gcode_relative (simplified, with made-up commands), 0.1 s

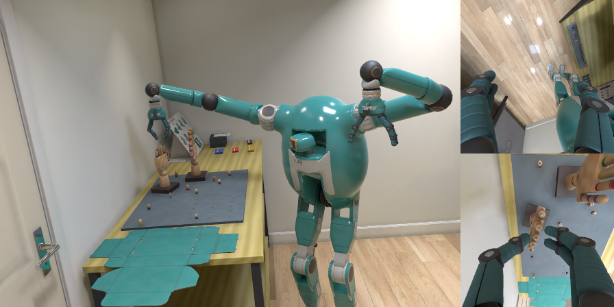R 309 -718 1136, -1 0 -100, -55 83 1, 22, tips 0 -20 145, 12 20 147, -12 19 146. L 368 348 1178, 0 0 -100, 0 -100 0, 126, tips 0 75 145, 12 -74 147, -12 -74 147. Base. Camera 1792 761 1560, -79 -56 -26, -55 82 -11

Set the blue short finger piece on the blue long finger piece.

T1 G91 G1 X0.2 Y0.4 Z0.2 A0.0 B0.0 C0.0 S21.9
M100 (base) 0.2 0.2 0.2
